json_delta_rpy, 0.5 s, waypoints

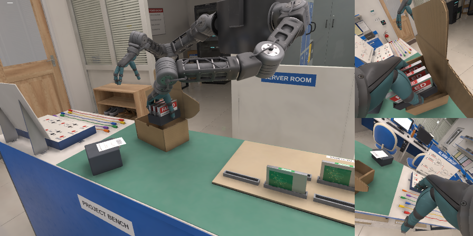R 532 -365 230, 0 0 -100, 100 0 0, 96, tips 15 -12 123, 21 106 124, 4 106 125, -13 107 122. L 592 12 145, -24 -3 -97, -9 100 0, 68, tips 15 -7 125, 21 -91 128, 4 -88 126, -12 -89 121. Base. Camera 1102 745 465, -57 -74 -36, -76 64 -10

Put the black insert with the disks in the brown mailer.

{"right": {"position": {"x": 0.4, "y": 0.0, "z": 0.2}, "rotation": {"roll": 0.1, "pitch": 0.0, "yaw": 0.0}}, "left": {"position": {"x": -0.6, "y": -48.4, "z": -0.5}, "rotation": {"roll": 0.1, "pitch": -0.2, "yaw": -3.4}, "grip": 0.55, "thumb": {"thumb_x": -0.7, "thumb_y": -24.8, "thumb_z": -2.9}, "index": {"index_x": 0.0, "index_y": 2.0, "index_z": 0.0}, "middle": {"middle_x": 0.5, "middle_y": 14.3, "middle_z": -1.5}, "ring": {"ring_x": 0.0, "ring_y": 4.0, "ring_z": 1.0}}, "base": {"forward": 0.0, "left": -0.1, "turn_left": 0.0}}
